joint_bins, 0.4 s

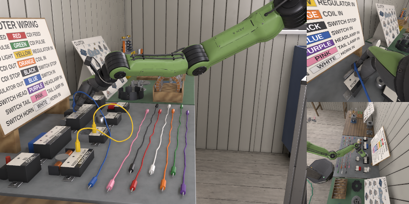R joints 26 53 58 -73 118, 473 -741 72, 46 -35 -82, -59 -81 2, 3, tips 12 34 124, 19 60 127, 7 45 62, -10 43 56. Torso joints 667. Base. Camera 1093 20 358, -79 -55 -28, -58 82 0

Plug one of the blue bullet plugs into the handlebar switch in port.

128 128 128 128 128 23 130 126 128 126 130 127 128 127 134 128 126 133 128 128 128 128
